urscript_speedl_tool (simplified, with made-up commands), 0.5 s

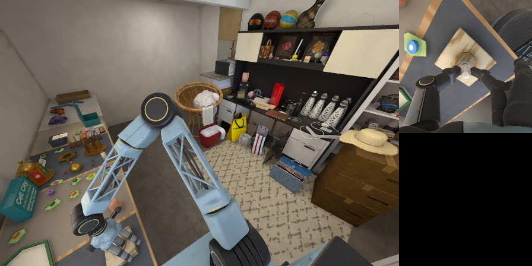R -403 800 212, 1 100 0, 96 -1 -26, 18, tips 0 -22 175, 30 110 168, 0 20 177, -30 110 168. Base. Camera 894, 0 58 81, 100 0 0

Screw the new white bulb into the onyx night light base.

speedl(in_tool([0.000, 0.000, 0.001, 0.01, 0.00, 1.72]), a=5)
rq_move(249)
set_thumb([0.000, 0.000, 0.000])
set_index([0.000, -0.020, 0.011])
set_middle([0.000, 0.000, 0.000])
set_ring([0.000, -0.019, 0.011])
set_base([0.000, 0.000, 0.000])
